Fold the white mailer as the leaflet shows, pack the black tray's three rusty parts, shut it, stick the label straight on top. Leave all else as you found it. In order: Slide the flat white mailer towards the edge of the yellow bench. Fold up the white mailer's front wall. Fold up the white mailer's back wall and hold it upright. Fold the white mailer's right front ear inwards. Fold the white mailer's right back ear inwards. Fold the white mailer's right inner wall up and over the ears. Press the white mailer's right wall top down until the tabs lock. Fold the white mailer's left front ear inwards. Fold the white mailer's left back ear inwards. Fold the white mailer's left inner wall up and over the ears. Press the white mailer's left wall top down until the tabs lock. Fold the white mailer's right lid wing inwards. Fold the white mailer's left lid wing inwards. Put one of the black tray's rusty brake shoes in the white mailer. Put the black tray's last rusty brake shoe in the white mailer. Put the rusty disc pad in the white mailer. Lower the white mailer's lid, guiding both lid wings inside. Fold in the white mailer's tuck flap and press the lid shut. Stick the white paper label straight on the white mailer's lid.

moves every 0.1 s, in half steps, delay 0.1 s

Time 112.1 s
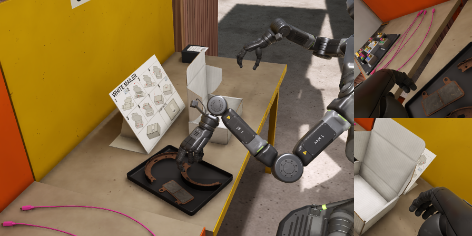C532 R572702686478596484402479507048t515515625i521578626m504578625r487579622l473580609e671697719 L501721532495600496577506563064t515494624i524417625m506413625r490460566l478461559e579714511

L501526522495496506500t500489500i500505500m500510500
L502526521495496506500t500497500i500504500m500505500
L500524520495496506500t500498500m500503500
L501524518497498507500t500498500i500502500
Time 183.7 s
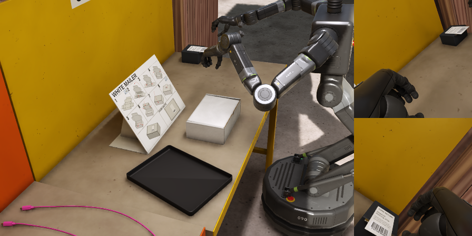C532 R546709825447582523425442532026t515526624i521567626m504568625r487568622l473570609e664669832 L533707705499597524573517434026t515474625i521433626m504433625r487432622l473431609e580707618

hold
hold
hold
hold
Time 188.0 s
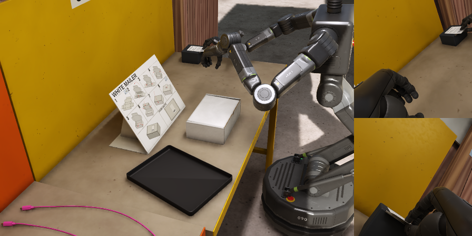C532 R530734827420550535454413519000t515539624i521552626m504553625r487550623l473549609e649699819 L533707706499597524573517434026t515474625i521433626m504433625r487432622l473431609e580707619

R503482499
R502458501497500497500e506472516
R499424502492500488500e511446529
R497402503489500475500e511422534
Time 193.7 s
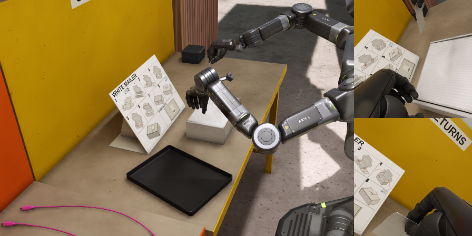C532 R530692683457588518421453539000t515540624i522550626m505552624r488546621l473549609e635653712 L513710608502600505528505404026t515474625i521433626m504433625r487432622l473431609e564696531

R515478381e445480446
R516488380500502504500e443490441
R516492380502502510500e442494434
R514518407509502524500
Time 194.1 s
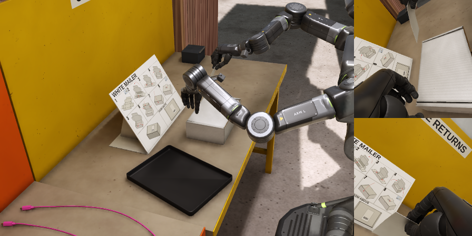C532 R533689659456588518422452541000t515540624i522550626m505552624r488546621l473549609e624649702 L508712611500600500513500401026t515474625i521433626m504433625r487432622l473431609e562692539

R509546447516502542500
R506570478521502554500e466564469
R504572495522500557500e470572469 L502498505
R503550499517498541500e479552475
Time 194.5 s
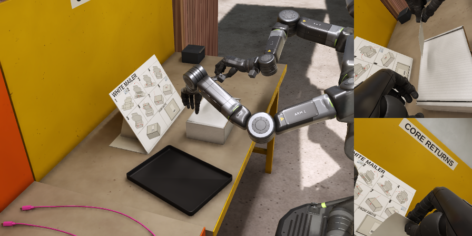C532 R534696646436572527438431536000t515540624i522550626m505552624r488546621l473549609e615656692 L508712610500600500513500401026t515474625i521433626m504433625r487432622l473431609e562692539

R504522500e492528490
hold
hold
hold
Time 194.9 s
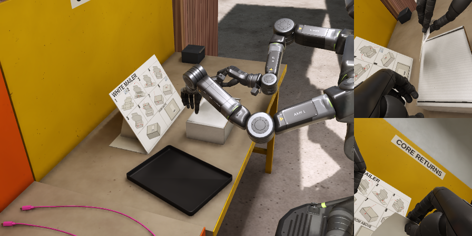C532 R534702646424557531451418530000t515540624i522550626m505552624r488546621l473549609e613663689 L508711611500600500513500401026t515474625i521433626m504433625r487432622l473431609e562692539

hold
hold
R503498503 L504496502
R503498503
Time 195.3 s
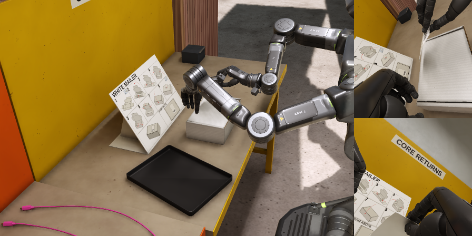C532 R534702646424557531451418530000t515540624i522550626m505552624r488546621l473549609e613663689 L508712611500600500513500401026t515474625i521433626m504433625r487432622l473431609e562692539

hold
hold
R504514502
R504530502e500536500
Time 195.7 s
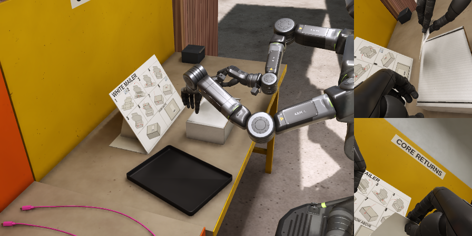C532 R534702646424557531451418530000t515540624i522550626m505552624r488546621l473549609e613663689 L508711611500600500513500401026t515474625i521433626m504433625r487432622l473431609e562692539

R504540502500502500500e500548500
R504540502e502548501
R506538501e504548502
R510536498e507550503
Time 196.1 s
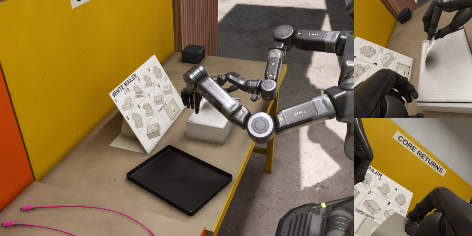C532 R534710646425557532451418531000t515540624i522550626m505552624r488546621l473549609e613671689 L508712611500600500513500401026t515474625i521433626m504433625r487432622l473431609e562692539

R518532495e508544502
R523530493e508542502 L507498510
R524530491e511546501 L522508548494506499500
R523534493 L540518591487514499500
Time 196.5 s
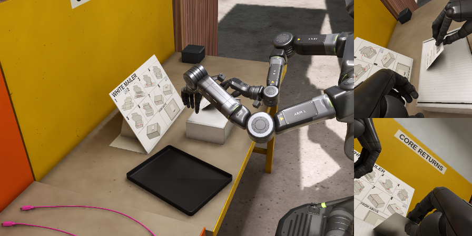C532 R537717645425557532451418531000t515540624i522550626m505552624r488546621l473549609e614679690 L509712612500600500513500401026t515474625i521433626m504433625r487432622l473431609e562692539

R520532494499500502500 L550520617485518500500
R520536496e509538495 L551524618484516501500
R516536494t503510497i499495498e512548497 L551526614486516502500
R513534495 L551532605487514500500
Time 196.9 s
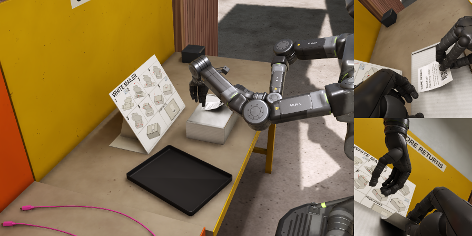C532 R541724644424557532451418531000t515540624i522550626m505552624r488546621l473549609e616688689 L518717634500599489502489401026t515474625i521433626m504433625r487432622l473431609e562689556

R508522497 L542550568491510500500
L530564527
L514562498
L507546494
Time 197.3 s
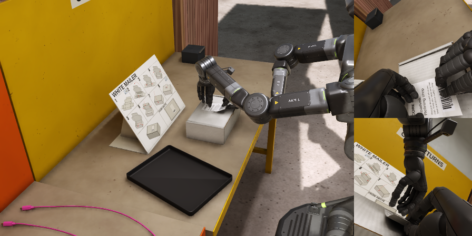C532 R542728643424557532451418531000t516539624i522550625m505551624r487547622l473549609e617693689 L525727645499599484496484401026t515474625i521433626m504433625r487432622l473431609e565691568

Rt502511496r501497499 L501522498
hold
L501518494i501496501m500498501
Li501495502m499497502
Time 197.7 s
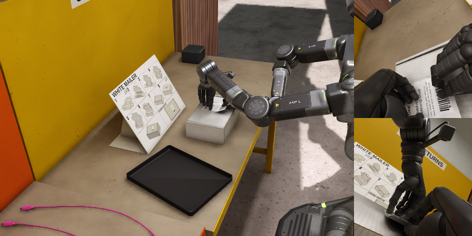C532 R542728643424557532451418531000t516539624i522549625m505551624r488546622l473549609e618693689 L525729646499599486496486401023t515474625i521437624m504435624r487432622l473431609e566693568

Li501494502m499496502
R502498501t501506498i500498499m500498499r500499499 Li501493502m499495502
R504494502t500501500i500501500m500500501r499500500 Li501492502
R504492502t500499500m500501500r500501500l500501500 Li501491502m500495502
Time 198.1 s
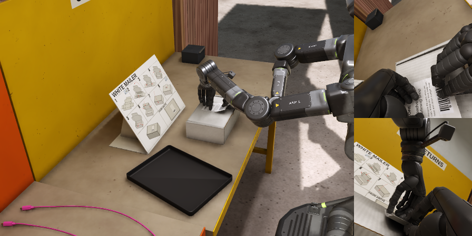C532 R542728643424557532451418531000t516538625i522549625m505551624r488547621l473549609e618693689 L525729646499599486496486401023t515474625i521436624m504435624r487432622l473431609e566693568

R501488503t500499500i500502501m500502500r500502500l500502500 Lm500494502
R499488502t500498499i500503501m500503499r501503500l500503500 Li501490502
R499488502t500498499i500505501m500503500r500504500l500504500 Lm500494502
R499490502t499492500i499509500m500509501r500511501l499509500 Li500490502
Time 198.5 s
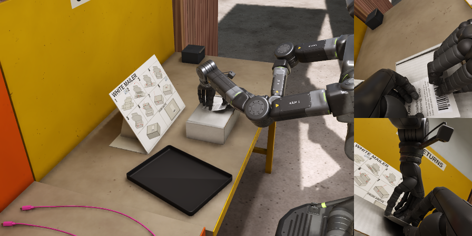C532 R542727644424557532451418531001t516536624i521550626m505554624r488549621l473552609e618692689 L525729645499599486496486401024t515474625i521435625m504434625r487432622l473431609e566693568

Rt499492500i500514501m500507501r500509500l500512500 Li500489502
Rt498493500i500513501r500509500 Lm499494503
R503498499t498496499i500505499r500506500l500505500 Li500489503
Rm499501501 Li500488503m500493503
